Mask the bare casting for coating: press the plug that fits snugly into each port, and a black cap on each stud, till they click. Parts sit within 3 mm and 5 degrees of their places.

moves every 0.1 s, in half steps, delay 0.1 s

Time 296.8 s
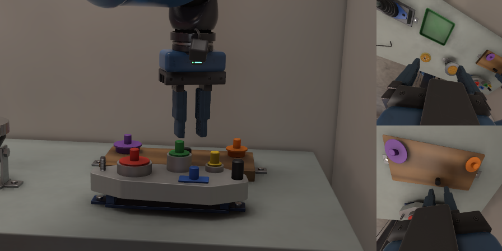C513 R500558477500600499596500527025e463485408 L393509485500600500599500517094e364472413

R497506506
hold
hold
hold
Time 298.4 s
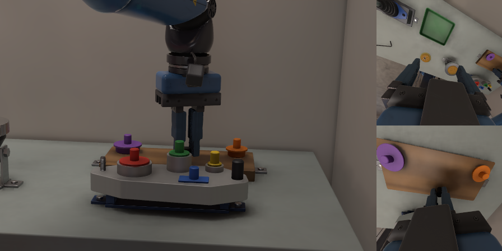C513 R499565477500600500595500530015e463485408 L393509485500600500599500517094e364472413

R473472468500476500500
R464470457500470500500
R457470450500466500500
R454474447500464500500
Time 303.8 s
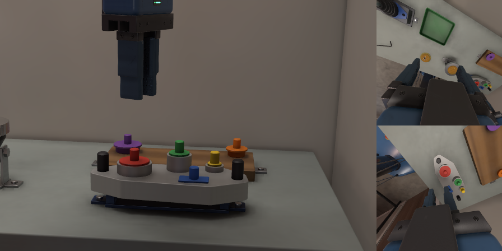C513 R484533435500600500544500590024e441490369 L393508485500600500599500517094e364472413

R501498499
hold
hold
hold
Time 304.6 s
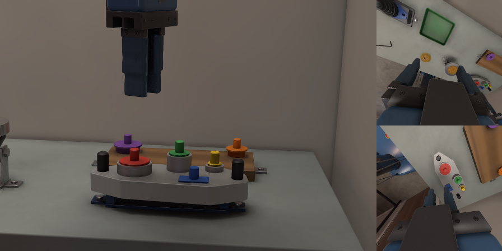C513 R485533434500600500544500590024e442490369 L393508485500600500599500517094e364472413

done
